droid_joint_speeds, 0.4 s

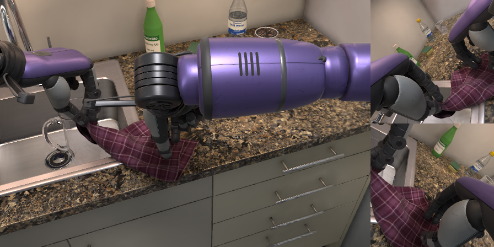R joints 73 -3 -87 76 35 -94 96, 788 130 35, -1 0 -100, 95 -32 -1, 33, tips 26 53 218, 42 112 220, 12 112 220, -17 70 116, -37 68 104. L joints 50 43 -41 90 72 -62 -17, 870 325 107, 10 -10 -99, -70 70 -14, 0, tips 26 -69 218, 42 -90 219, 11 -90 219, -18 -75 98, -39 -73 89. Torso joints 587. Camera 113 202 713, 73 -13 -67, -21 -98 -4

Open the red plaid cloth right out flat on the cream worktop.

[0.00, 0.00, 0.00, 0.00, 0.00, 0.00, 0.00, 0.82, 0.000, 0.003, 0.000, 0.000, -0.004, 0.000, 0.001, -0.003, 0.000, 0.000, 0.000, 0.000, 0.000, 0.000, 0.000, 0.00, 0.00, 0.00, 0.00, 0.00, 0.00, 0.00, 1.00, 0.000, 0.000, 0.000, 0.000, 0.000, 0.000, 0.000, 0.000, 0.000, 0.000, 0.000, 0.000, 0.000, 0.000, 0.000, 0.001]
